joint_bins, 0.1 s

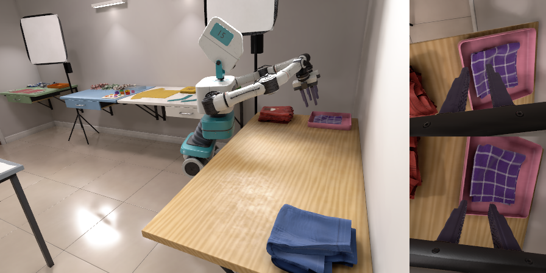R joints 107 -1 -88 55 -90 84 -19, 605 56 922, 34 12 -93, 92 -26 30, 40. L joints 100 29 -77 61 -94 92 107, 646 203 920, 28 -12 -95, 92 -26 30, 31. Torso joints 188. Base. Camera 305 -1523 1369, -22 90 -38, 98 20 -8

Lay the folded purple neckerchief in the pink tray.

132 127 130 126 133 137 128 96 132 127 129 125 131 137 127 88 128 128 128 128
